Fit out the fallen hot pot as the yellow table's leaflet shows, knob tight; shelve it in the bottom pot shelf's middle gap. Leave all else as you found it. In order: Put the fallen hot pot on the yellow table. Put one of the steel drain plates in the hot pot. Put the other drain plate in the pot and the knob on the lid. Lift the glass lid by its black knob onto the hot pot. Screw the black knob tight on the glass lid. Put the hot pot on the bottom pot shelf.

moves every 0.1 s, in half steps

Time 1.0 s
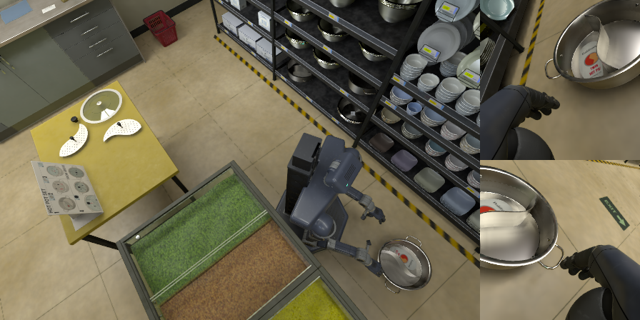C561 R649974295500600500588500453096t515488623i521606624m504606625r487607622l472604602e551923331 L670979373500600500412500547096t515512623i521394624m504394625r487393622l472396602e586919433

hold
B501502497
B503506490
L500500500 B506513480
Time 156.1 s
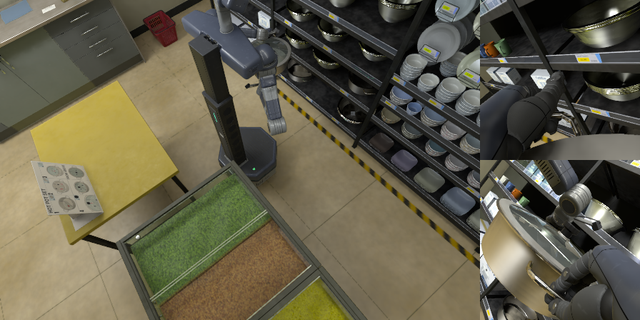C561 R496816576512582556507443582000t516545623i524549625m505543621r490543556l478542551e508783450 L514825676526594520494523403000t557401578i523445589m505445584r488449583l471448577e421769645

B499498495
Ri493479489
Lt501500500
hold
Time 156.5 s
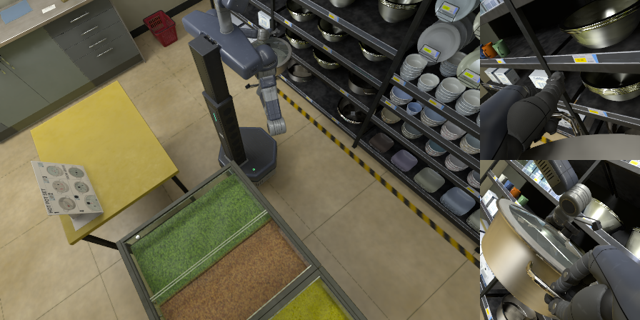C561 R497816576512582556507443582000t516545623i524549625m505543621r490543556l478542551e507783449 L515825676526594520493523403000t557401578i523445589m505445584r488449583l471448577e422769645

Ri493479488
hold
hold
R527496491 L525492492500500500500
R554498486 L551494489
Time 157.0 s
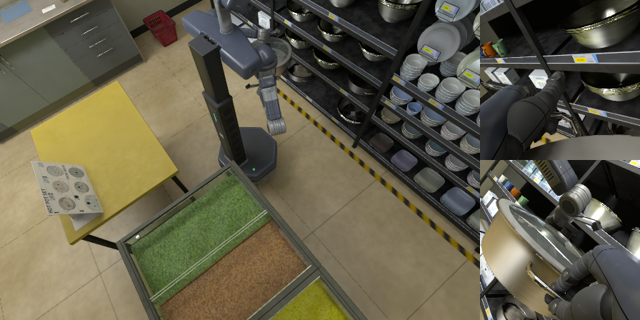C561 R498817576512582556507443582000t516545623i524549625m505543621r490543556l478542551e507782449 L516825676527594519493522403000t558401578i523445589m505445584r488449583l471448577e423769645

R577500485 L573496486502498501500
R585498485500498500500 L583494486e592498498
R587500485 L587496485e598492494
R585498485 L585494487504498499500e596490488
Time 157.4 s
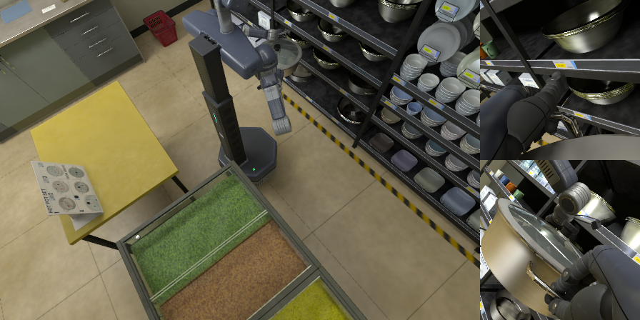C561 R517818573511582556507443582000t516545623i524549625m505543621r490543556l478542551e515778446 L534827674526595519494521403000t558401578i523445589m505445584r488449583l471448577e441769644

R585500485502498500500 L583492486e597490482
R583500486 L581490486e595488476
R571498486 L571490486e584488475
R553496489500500498500 L553490489e566490477
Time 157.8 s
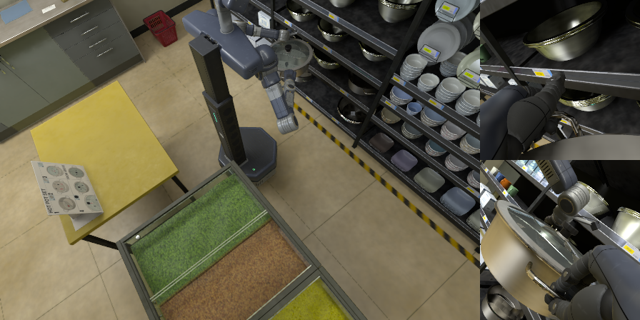C561 R535820571510582557506443582000t516545623i524549625m505543621r490543556l478542551e522774446 L551829672526595519495522403000t558401578i523445589m505445584r488449583l471448577e459768640

R525494494 L527488493e542492485
R505494497 L507484496504498499500e523492494
hold
R493492498
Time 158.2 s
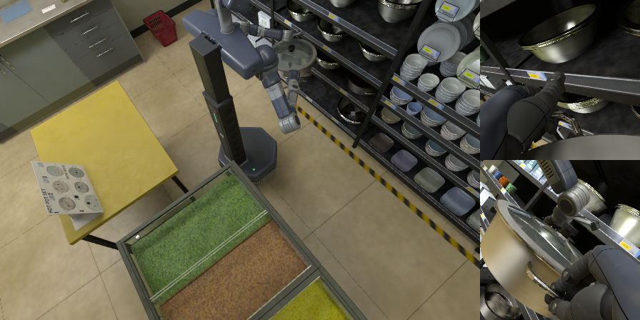C561 R539820571510582557505443582000t516545623i524549625m505543621r490543556l478542551e523773446 L555829671526594520496522403000t558401578i523445589m505445584r488449583l471448577e463767638

L499486496502500501500
R495498497 L499490496
R495506497e511508501 L499498496e506508499
R495516497e515516500 L497506497e506520500
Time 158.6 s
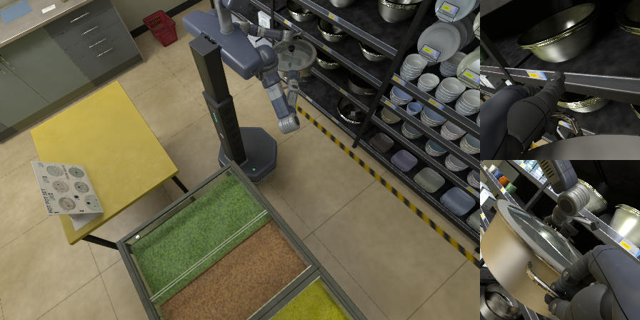C561 R539821571511582557506443582000t516545623i524549625m505543621r490543556l478542551e523774446 L555830671526594520495522403000t558401578i523445589m505445584r488449583l471448577e463768638

R495522497t504537478e515524500 L497514497e506528500
R495530497e511532501 L500522498e508532498
R495538497i493479488e507538502 L500530498e510536498
R495544497e503544503 L499536496e509540496
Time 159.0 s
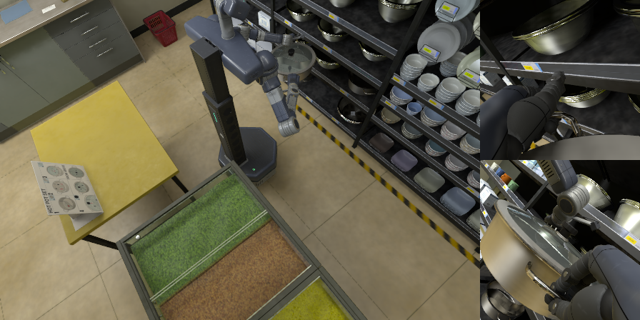C561 R539828571511582557506443582000t515545623i524549625m505543621r490543556l478542551e523783446 L555837671526595520495522402000t558401578i523445589m505445584r488449583l471448577e463776638

R495544497e503544503 L499536496e509540496
R495538497e509538502 L497530497e508538498
R493534498e511534501 L497524497e506536499
R493530498e513532501 L500522498e506534499
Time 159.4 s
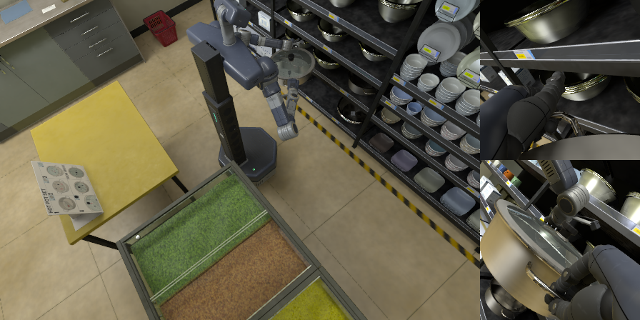C561 R539840571511582557506443582000t515545623i524549625m505543621r490543556l478542551e522792446 L555849671526595520495522402000t558401578i523445589m505445584r488449583l471448577e463785638

R495532497e511534501 L500524498e508534498
R495530497e511534501 L500522498e508534500
R495534497e510536500 L499526496e508536498
R495532497e513534501 L500524498e506536500
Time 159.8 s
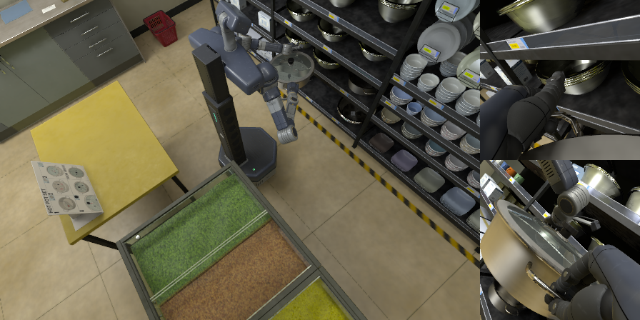C561 R539849571511582557505443582000t515545623i524549625m505543621r490543556l478542551e521801446 L555858671526595520495522402000t558401578i523445589m505445584r488449583l471448577e463794638

R495534497e511536501 L500526498e506536499
R495532497e511536501 L500524498e506536499
R495536497e509536502 L498526499e506536499
R495534497e511534501 L500526498e506534499
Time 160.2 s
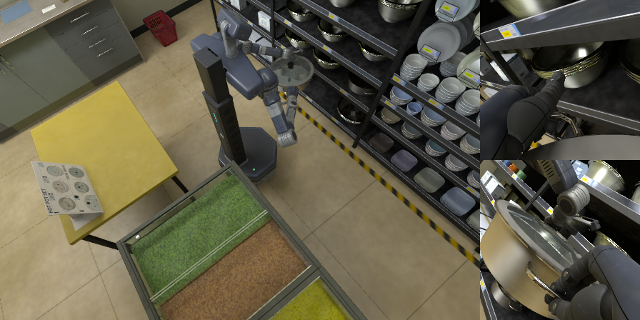C561 R539858571511582557506443582000t515545623i524549625m505543621r490543556l478542551e522810446 L555867671526595520495522402000t558401578i523445589m505445584r488449583l471448577e463803638

R495532497e511534501 L500524498e506534500
R495532497e510536500 L500524498e506536500
R495534497e510538500 L500526498e506538499
R495534497e511536501 L500526498e506538499
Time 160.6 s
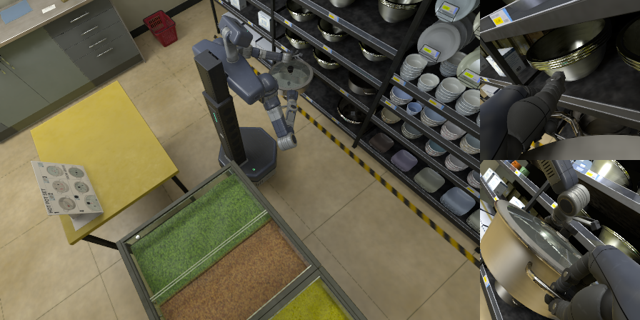C561 R539867570511582557505443582000t515545623i524549625m505543621r490543556l478542551e521819446 L555876671526594520495522402000t558401578i523445589m505445584r488449583l471448577e463812638

R495534497e511536501 L500526498e506536499
R496532499e513534501 L500524498e506536500
R496534499e511536501 L500526498e506536500
R495534497e510536500 L500526498e506536500
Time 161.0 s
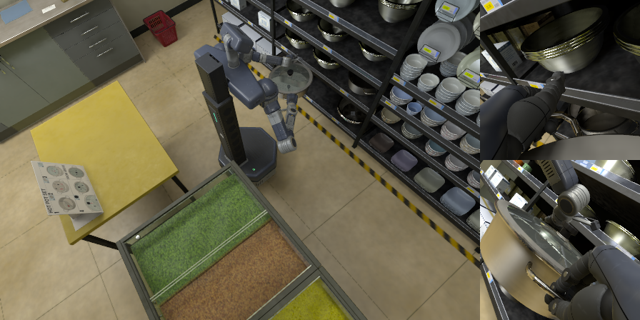C561 R539876571511582557505443582000t515545623i524549625m505543621r490543556l478542551e522828446 L555885671526594520495522402000t558401578i523445589m505445584r488449583l471448577e463821638

R495534497e510536500 L500526498e506538499
R497534497e511536501 L500526498e506538499
R498534499e511536501 L500526498e506536499
R496532499e513534501 L500522498e506534500
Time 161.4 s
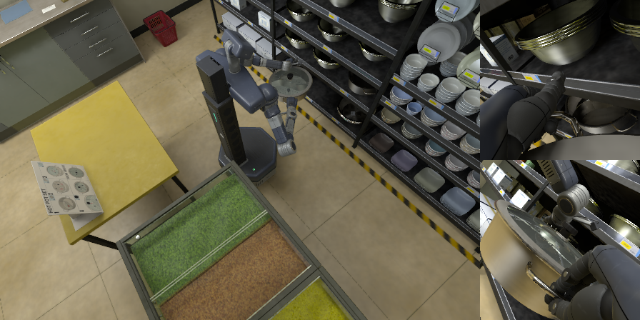C561 R539885570511582557506443582000t515545623i524549625m505543621r490543556l478542551e522838446 L555894671526595520495522402000t558401578i523445589m505445584r488449583l471448577e463830638

R495522497e518528498 L500514498e505532503
R495512497e520518497 L500504498e503524503
R496504499 L500496498
hold
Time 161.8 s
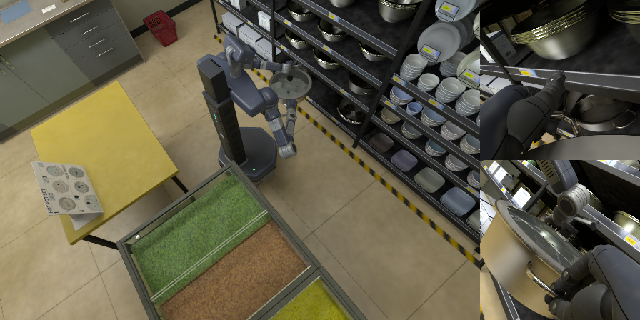C561 R539890571510582557506443582000t515545623i524549625m505543621r490543556l478542551e523843446 L555899671526594520495522403000t558401578i523445589m505445584r488449583l471448577e463836638

hold
hold
hold
R497498497 L499490496
R497504497e510504500 L499496496e506506499
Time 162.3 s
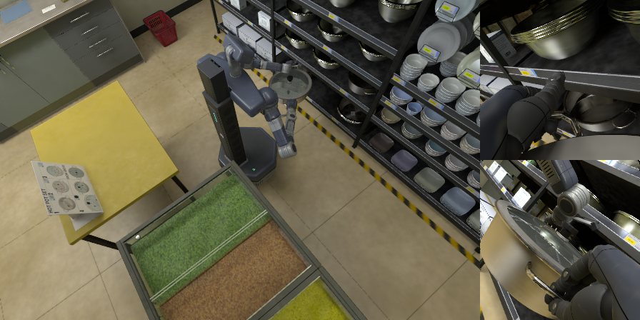C561 R539890571511582557506443582000t515545623i524549625m505543621r490543556l478542551e523843446 L555899671526594520495522402000t558401578i523445589m505445584r488449583l471448577e463836638

R495512497e515512500 L500504498e506516500
R496518499e515520500 L500510498e504522501
R496524499e511526501 L500516498e506528500
R497530497e508532500 L500524498e506534499
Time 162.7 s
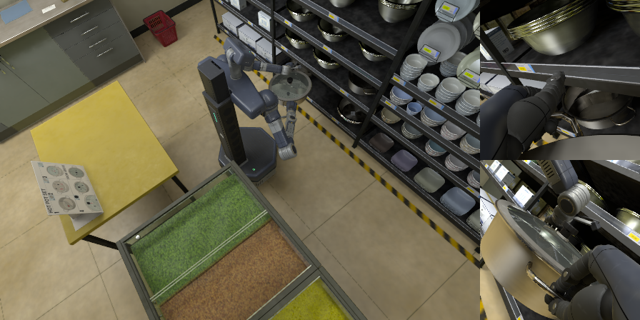C561 R539894571511582557505443582000t515545623i524549625m505543621r490543556l478542551e523848446 L555903671526594520495522402000t558401578i523445589m505445584r488449583l471448577e463842638

R497538497e504538501 L500532498e506538499
R498546499e500544502 L500536498e507540496
R496544499e501544504 L500536498e507540496
R495538497e506538500 L500532498e506538499
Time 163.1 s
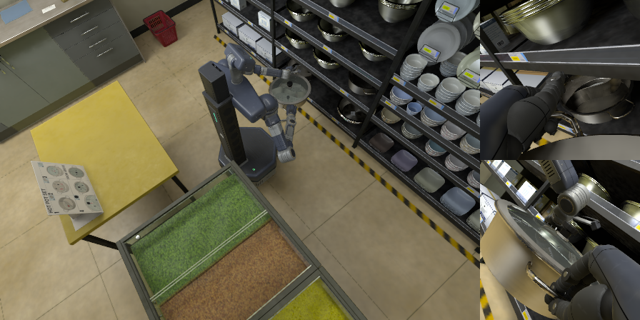C561 R539906571511582557506443582000t515545623i524549625m505543621r490543556l478542551e522859446 L555915671526594520495522403000t558401578i523445589m505445584r488449583l471448577e464851638

R495536497e508536500 L500528498e506538499
R497532497e512534499 L500524498e504536499
R498534499e508536500 L498528499e506538499
R498532499e508536500 L498528499e506536499
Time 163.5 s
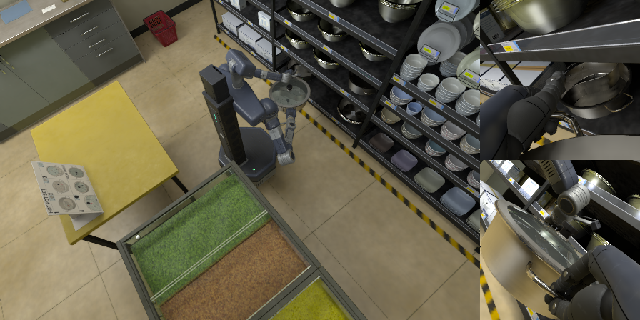C561 R539914570511582557506443582000t515545623i524549625m505543621r490543556l478542551e522868446 L555923671526594520495522403000t558401578i523445589m505445584r488449583l471448577e464861638

R496532499e510534500 L500526498e506536499
R498532499e510534500 L500526498e506536499
R497534497e510534500 L500528498e506536499
R497532497e512534499 L500528498e504536499
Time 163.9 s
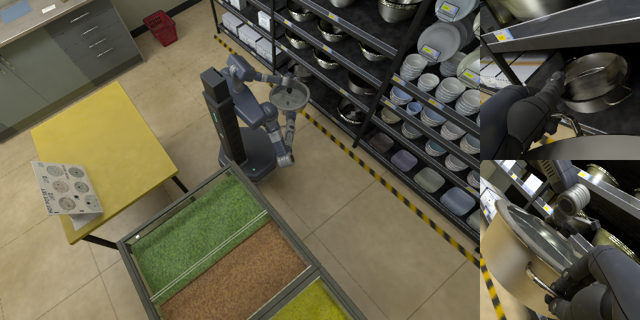C561 R539924570511582557506443582000t515545623i524549625m505543621r490543556l478542551e522877446 L555933671526594520495522403000t558401578i523445589m505445584r488449583l471448577e464869638

R496534499t504536478e510536500 L500528498e506538499
R498534499e510536500 L498528499e504538499
R498536499e508536500 L497532497e504538499
R498534499e508536500 L497530497e506538499
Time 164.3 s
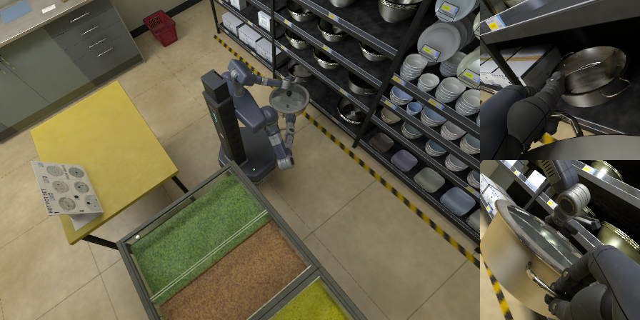C561 R539933570511582557506443582000t515545623i524549625m505543621r490543556l478542551e522886446 L555942671526594520495522403000t558401578i523445589m505445584r488449583l471448577e464878638

R498532499e510534500 L500528498e506538499
R498530499e512532499 L500526498e504536499
R498532499e508534500 L500530498e506536499
R498532499e508534500 L498528499e504536499
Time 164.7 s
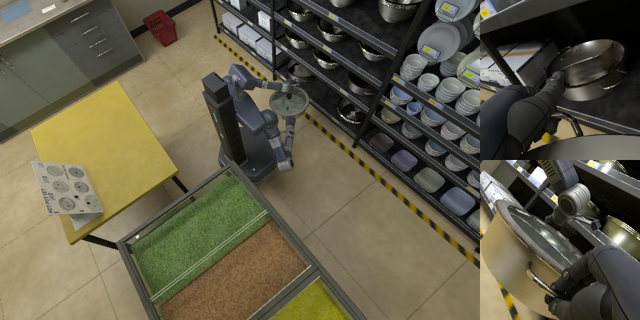C561 R539942571511582557506443582000t515545623i524549625m505543621r490543556l478542551e522895446 L555951671526594520495522403000t558401578i523445589m505445584r488449583l471448577e464887638

R498530499e510532500 L498526499e504536499
R497532497e508532500 L500526498e506536499
R497530497e510532500 L500526498e506536499
R498532499i493478488e510534500 L500528498e504536501
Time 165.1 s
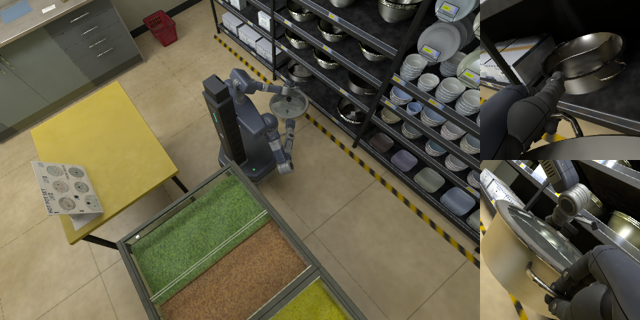C561 R539951570511582557506443582000t515545623i524549625m505543621r490543556l478542551e522903446 L555959671526594520495522403000t558401578i523445589m505445584r488449583l471448577e464896638

R498532499e510536500 L498530499e504538501
R498534499e510536500 L498532499e504540499
R500534498e510534500 L498530499e504540499
R500534498e508536500 L498530499e504538499
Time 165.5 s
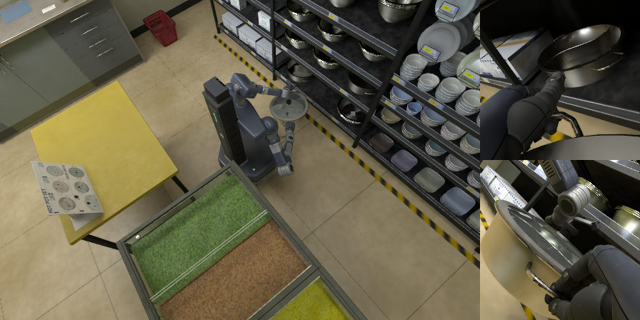C561 R539960570511582557506443582000t515545623i524549625m505543621r490543556l478542551e522912446 L555968671526594520495522403000t558401578i523445589m505445584r488449583l471448577e464905638

R500536498t503536479e508536500 L498532499e504538499
R498532499e508534500 L500530498e504538499
R498530499e512532499 L500526498e504536501
R498524499e516528498 L498520499e503534503
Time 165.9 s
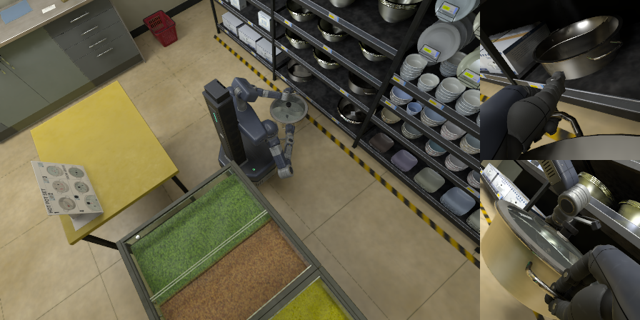C561 R539969570511582557506443582000t515545623i524549625m505543621r490543556l478542551e522921446 L555977671526594520495522403000t558401578i523445589m505445584r488449583l471448577e464914638

R498518499i493478487e518522498 L498514499e503530503
R498510499e511518501 L500506498e506522499
R500502498e507508502 L500500498e507510496
Re507500502 Li500500499e507500496
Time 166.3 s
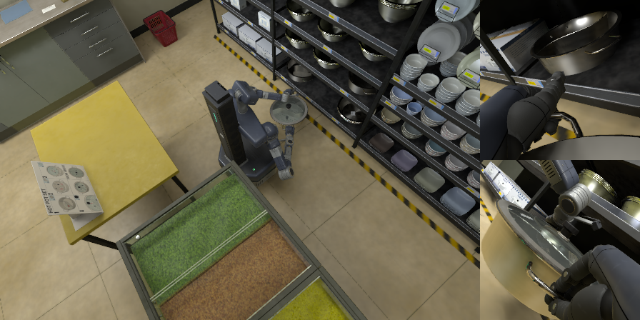C561 R539972570511582557506443582000t515544623i524548625m505543621r490543556l478542551e523926446 L555981671526594520495522403000t558401578i522445589m505445584r488449583l471448577e463919638

hold
hold
hold
Le500514490
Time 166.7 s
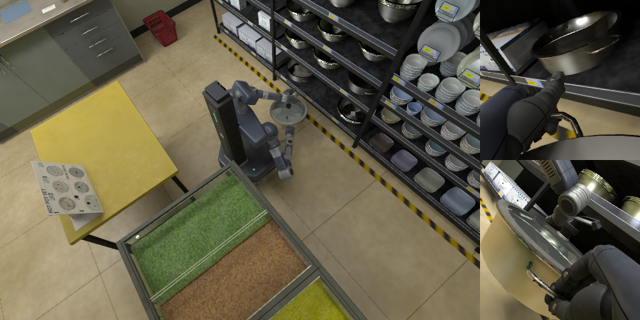C561 R539973570511582557506443582000t515544623i524548625m505543621r490543556l478542551e523926446 L555981671526594520495522403000t558401578i522446589m505445584r488449583l471448577e463919638

Le497534478
Le495540470
Le496538468
Le500536467
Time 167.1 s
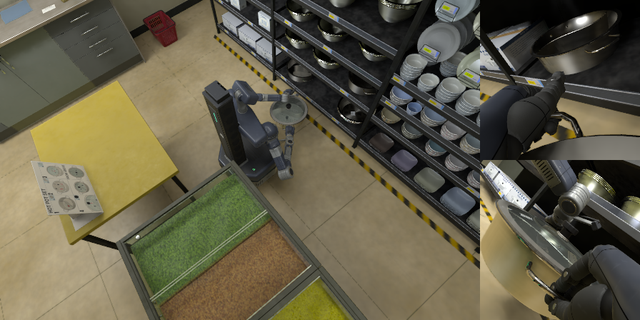C561 R539973570511582557506443582000t515544623i524548625m505543621r490543556l478542551e522926446 L555981671526594520495522403000t558401578i522446589m505445584r488449583l471448577e462927633

Le501536465
Le503532464
Le505528464
L500488498e507526463
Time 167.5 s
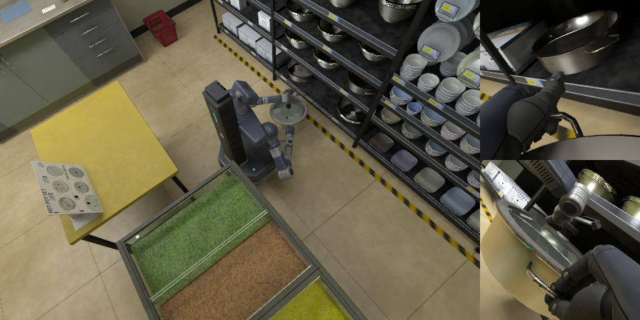C561 R539973570511582557506443582000t515544623i524548625m505543621r490543556l478542551e523926446 L555981671526594520495522403000t558401578i522446589m505445584r488449583l471448577e461934625

Le507524463
Le509520463
Le511518462
Le511516462
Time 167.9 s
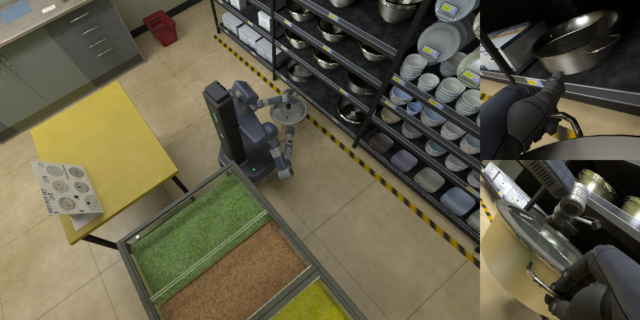C561 R539973570511582557506443582000t515544623i524548625m505543621r490543556l478542551e523926446 L555981671526594520495522403000t558401578i522446589m505445584r488449583l471448577e462940617

Le513514462
Le514510464
Le514508466
Le515504469
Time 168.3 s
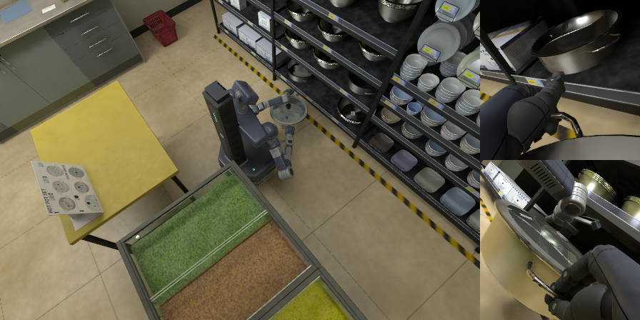C561 R539973570511582557506443582000t515544623i524548625m505543621r490543556l478542551e523926446 L555981671526594520495522403000t558401578i522446589m505445584r488449583l471448577e465943609

hold
hold
hold
B501500500
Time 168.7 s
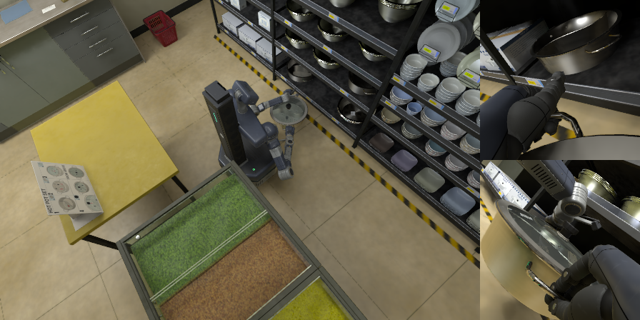C561 R539973570511582557506443582000t515544623i524548625m505543621r490543556l478542551e523926446 L555981671526594520495522403000t558401578i522446589m505445584r488449583l471448577e466943607

B506500500
B514500500
B524499500
B532499500
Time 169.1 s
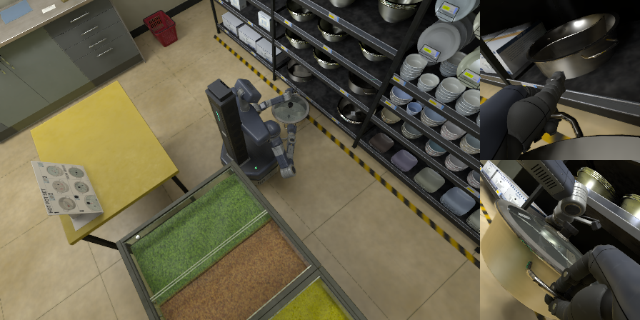C561 R545973575511582557506443582000t515544623i524548625m505543621r490543556l478542551e527926449 L561981675526594520495522403000t558401578i522446589m505445584r488449583l471448577e470943610

B539499500
L498490499 B545498500
B551498500
B557498501
